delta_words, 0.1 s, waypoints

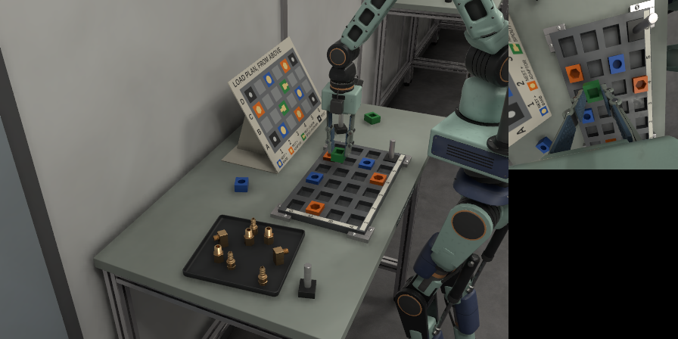R 212 783 1373, 1 100 2, 91 0 -41, 35. Base. Camera 871, -2 53 85, 100 4 0

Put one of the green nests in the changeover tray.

R down 11 near 18 tipnear 1 ccw 1 close 11 B500500500
